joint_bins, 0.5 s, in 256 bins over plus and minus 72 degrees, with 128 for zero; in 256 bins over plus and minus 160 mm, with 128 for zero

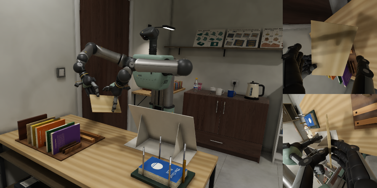R joints 118 35 -125 93 -27 45 -97, 572 -44 304, -12 67 -73, -9 -74 -66, 0, tips 0 -9 144, 23 9 146, 0 8 146, -23 8 146. L joints 97 43 -93 101 -54 30 52, 531 38 284, -10 -66 -74, 27 70 -66, 126, tips 0 81 142, 23 -80 143, 0 -79 144, -23 -79 144. Torso joints 770. Base. Camera 1349 1002 592, -74 -64 -21, -66 75 4

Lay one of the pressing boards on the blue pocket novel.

128 128 128 128 128 128 128 0 128 128 128 128 128 128 128 128 128 128 128 128 120 126 128 127 136 124 123 255 128 124 130 128 130 129 128 130 129 128 130 129 128 128 128 128
